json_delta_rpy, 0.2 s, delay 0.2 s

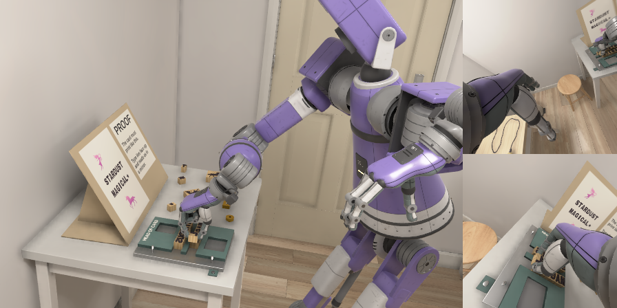R 470 -76 67, 0 0 -100, 88 -48 0, 10, tips 15 29 124, 16 63 126, 7 45 63, -10 42 56. L 269 359 363, 0 0 -100, -98 17 0, 96, tips 15 12 123, 21 -106 124, 4 -106 125, -13 -107 122. Base. Camera 746 893 747, -32 -86 -40, -94 32 8

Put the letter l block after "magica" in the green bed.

{"right": {"position": {"x": 0.2, "y": 0.4, "z": -12.2}, "rotation": {"roll": 0.0, "pitch": 0.0, "yaw": -1.0}, "grip": 0.00, "thumb": {"thumb_x": 1.1, "thumb_y": 0.0, "thumb_z": -0.1}, "ring": {"ring_x": 0.0, "ring_y": 1.0, "ring_z": 0.1}}}
